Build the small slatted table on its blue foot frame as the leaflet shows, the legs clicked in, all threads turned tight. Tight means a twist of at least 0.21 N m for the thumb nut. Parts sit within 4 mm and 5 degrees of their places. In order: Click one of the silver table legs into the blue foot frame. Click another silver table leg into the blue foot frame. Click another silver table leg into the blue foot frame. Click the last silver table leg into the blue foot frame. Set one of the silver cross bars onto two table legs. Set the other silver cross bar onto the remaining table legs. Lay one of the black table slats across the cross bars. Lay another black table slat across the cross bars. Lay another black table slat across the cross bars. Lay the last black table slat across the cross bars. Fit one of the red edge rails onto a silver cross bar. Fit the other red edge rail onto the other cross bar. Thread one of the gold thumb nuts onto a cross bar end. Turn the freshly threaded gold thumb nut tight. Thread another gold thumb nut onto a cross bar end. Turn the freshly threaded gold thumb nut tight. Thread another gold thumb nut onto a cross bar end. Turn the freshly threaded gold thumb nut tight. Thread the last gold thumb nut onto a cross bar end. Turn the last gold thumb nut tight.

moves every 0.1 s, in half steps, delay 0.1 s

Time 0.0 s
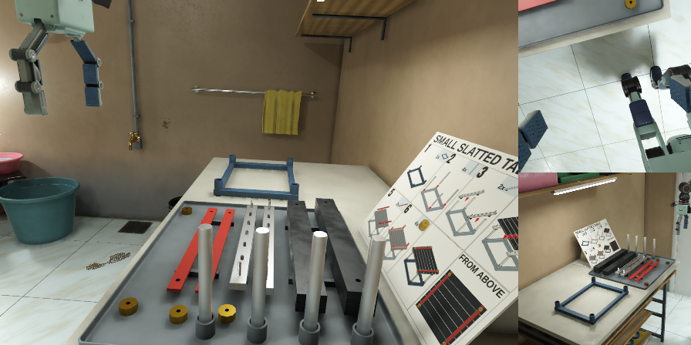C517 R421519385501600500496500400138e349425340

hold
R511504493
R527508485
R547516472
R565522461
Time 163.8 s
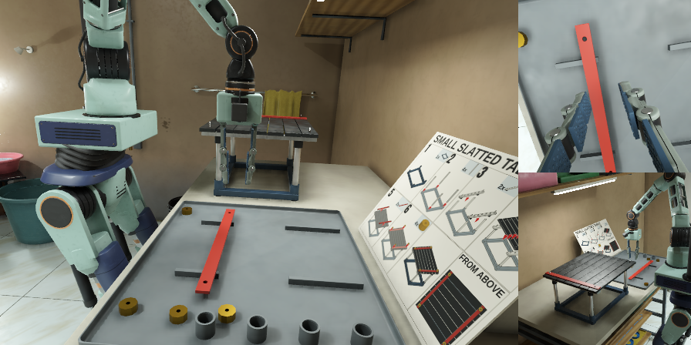C517 R486559426500600500600500501038e424427432

R471550423e489532455
R479536441498502499500e489526464
R484526459e494518477
R492514477e498508490
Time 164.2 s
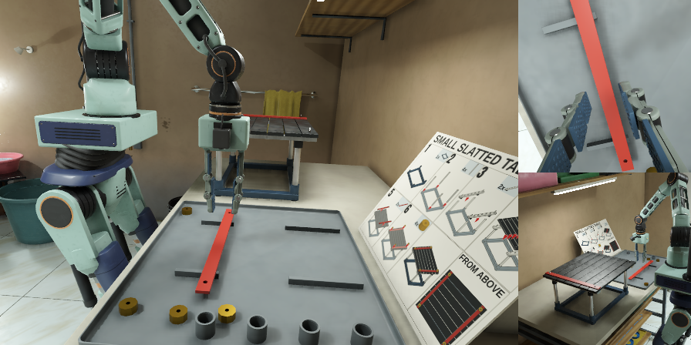C517 R480569410500600500600500494038e422435421

R498506490e499504496
hold
R500500500500500500500
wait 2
R500514500
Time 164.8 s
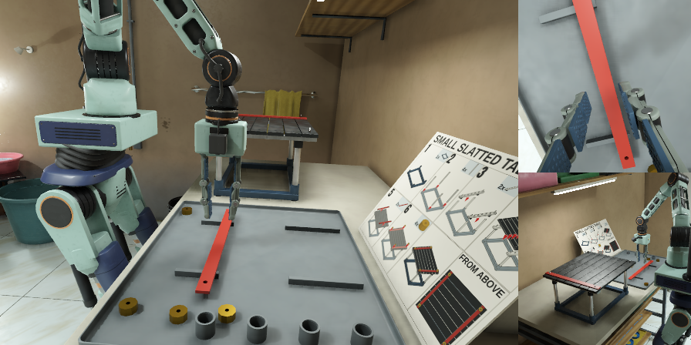C517 R480570409500600499600500494038e422436420

R500532500
R500546500
R500550500
R500544502
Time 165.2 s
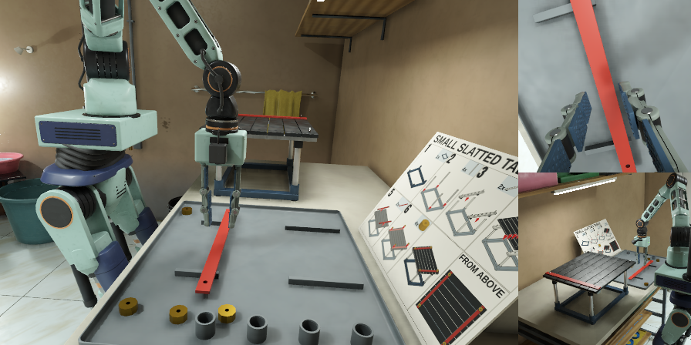C517 R480578408500600499600500494038e426441417

R500534500
R498524500
R500516500
R500508500
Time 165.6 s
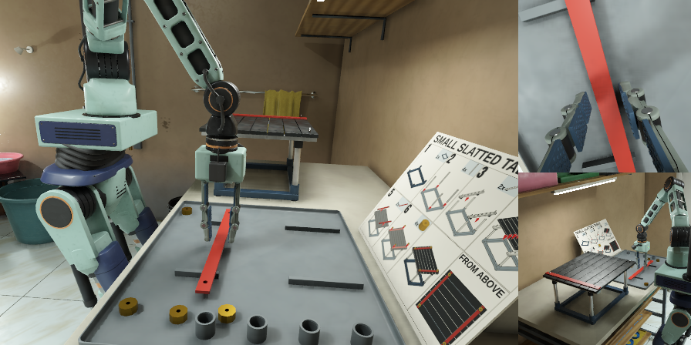C517 R480584409500600499600500494038e429444416

hold
hold
R500500500500500500474
hold
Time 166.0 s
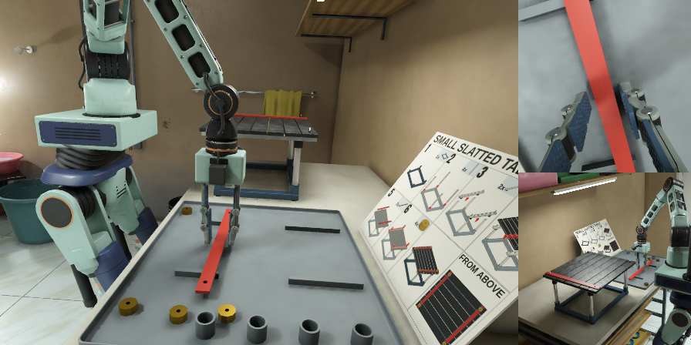C517 R480585409500600499600500494038e429444416

hold
hold
hold
hold
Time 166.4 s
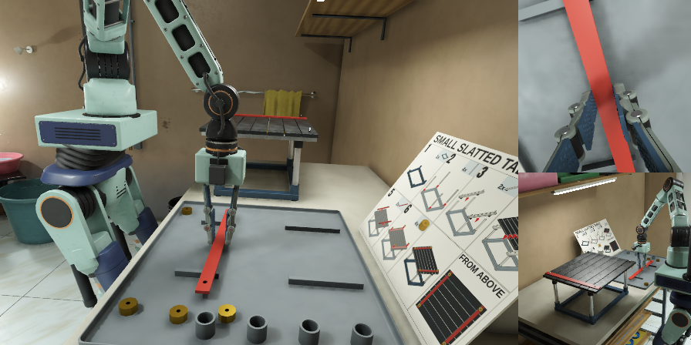C517 R480585409500600499600500494023e429444416

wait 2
R500480500
R501458504500502500500
R508438523500516500500
R517426543500532500500
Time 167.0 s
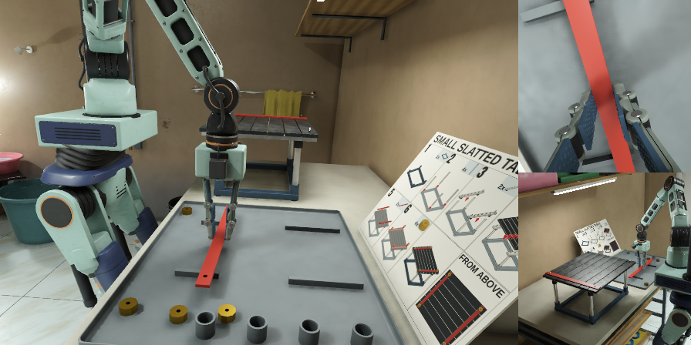C517 R480579409500600499600500492023e426439419

R524416562500546502500
R529408575502554501500
R529406577500558502500
R530408579500560502500
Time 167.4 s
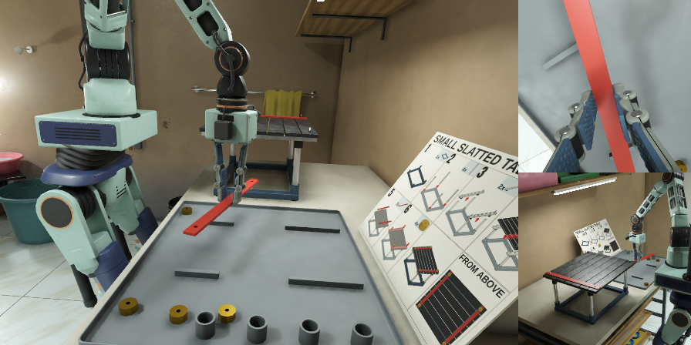C517 R486560423500600499591499458023e426425436

R530406581502560500500
R531406583502560500500
R531414585502560501500
R533422591502562501500
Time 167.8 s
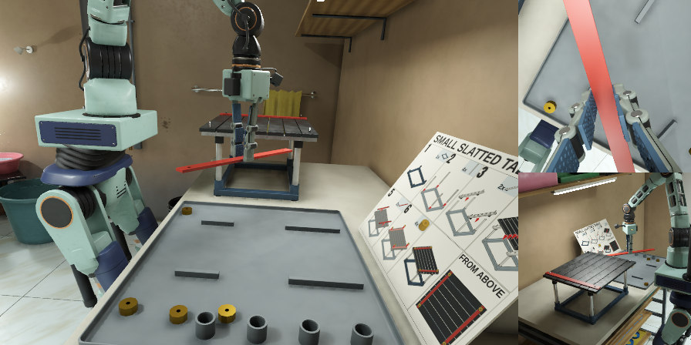C517 R491543439501600499567499426023e423418449

R532446603502560500500
R529472616500558500500e512494540
R524484622500560500500
R517486619502558500500
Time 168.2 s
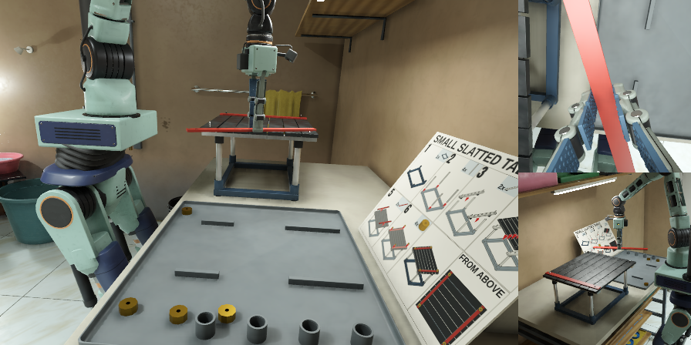C517 R498530465500600499522499403023e425414464

R508486609502542500500
R504490590502526500500
R502498565
R499504539
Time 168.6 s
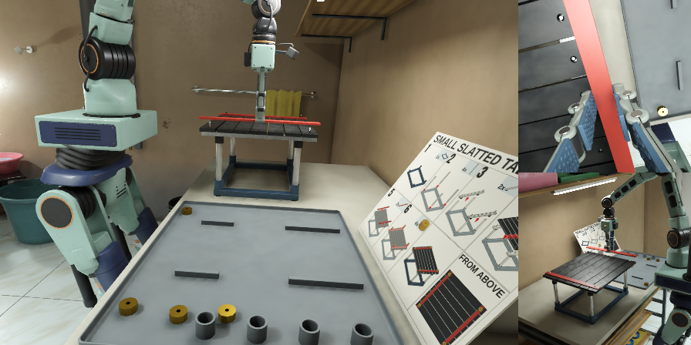C517 R500528485501600499496499400023e426413469

R498506519
R499506506500500500500
R500504500
hold
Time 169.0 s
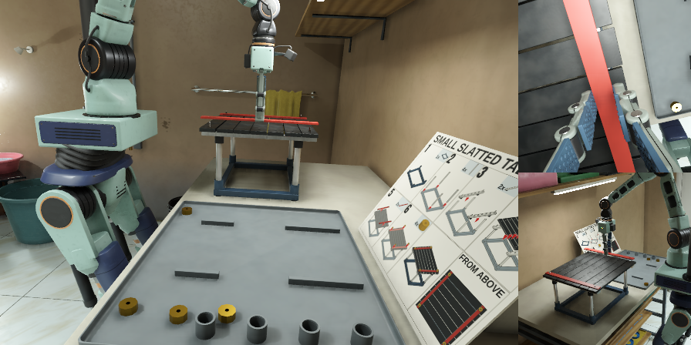C517 R500529491501600500494500400023e428414470

hold
hold
R502506500
R502512500
R501516498
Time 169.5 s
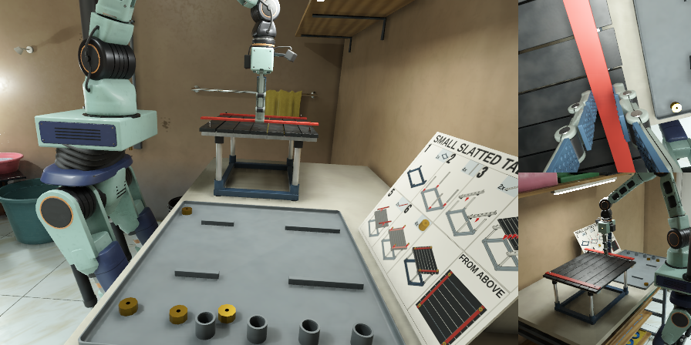C517 R500530490501600499494500400023e429414470

R500518498
R498520500
R500518502
hold
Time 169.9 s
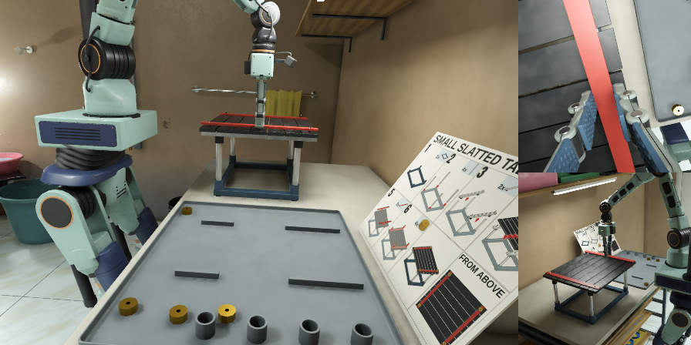C517 R500534490501600500494500400023e431415469

R500502500
hold
hold
R500500500500500500515
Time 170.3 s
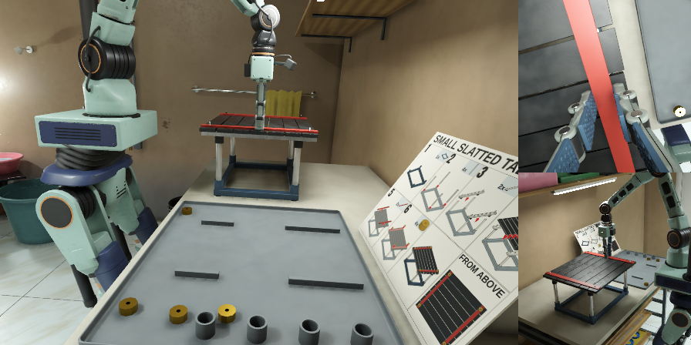C517 R500535490501600500494500400023e431415469

hold
hold
hold
hold
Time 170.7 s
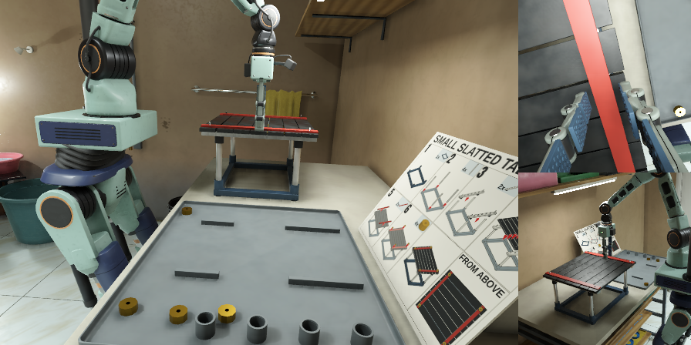C517 R500535490501600500494500400038e431415469

hold
R499482496
R499466488
R497474455
R494496419500498500500
